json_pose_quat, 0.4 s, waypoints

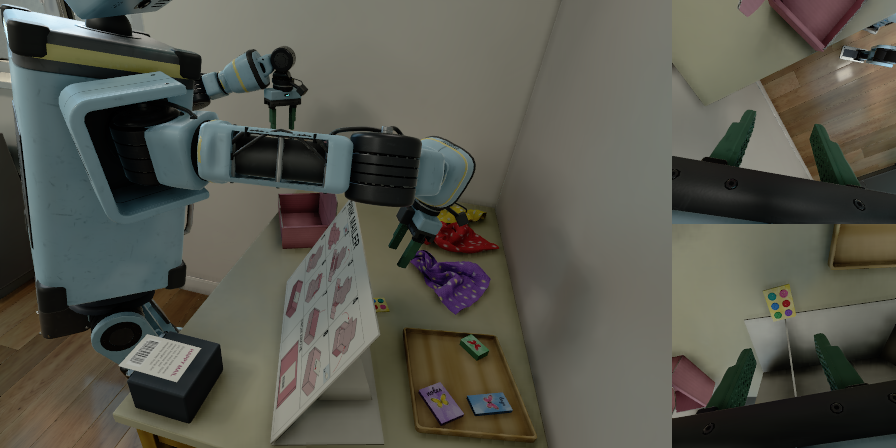R 460 -376 162, -29 16 -94, -48 -87 0, 62. L 528 251 268, -2 -1 -100, -100 0 2, 58. Base. Camera -113 -837 652, 55 66 -51, 79 -61 7
{"right": {"position": [0.460, -0.376, 0.162], "rotation": [0.042, -0.954, 0.247, 0.164], "gripper": 0.062}, "left": {"position": [0.528, 0.251, 0.268], "rotation": [0.010, 0.707, -0.707, -0.006], "gripper": 0.058}, "base": [0.000, 0.000, 0.000]}

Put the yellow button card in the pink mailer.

{"right": {"position": [0.450, -0.369, 0.095], "rotation": [0.050, -0.951, 0.245, 0.184]}, "left": {"position": [0.528, 0.251, 0.269]}}
